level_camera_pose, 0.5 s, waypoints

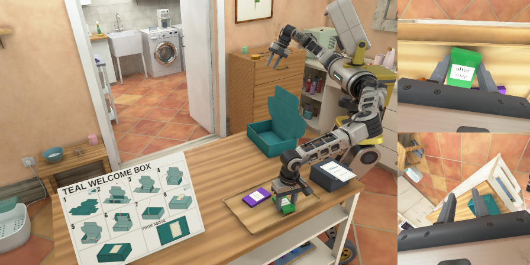R 399 476 1592, -44 90 -4, 90 44 -6, 32. L 283 771 761, 0 100 0, -96 0 -28, 51. Base. Camera 800, -3 49 87, 100 6 0
R600619648456590496590544494032 L571693440500600500404500472051 B500500500

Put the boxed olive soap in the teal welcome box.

L573669459500600500400500503045
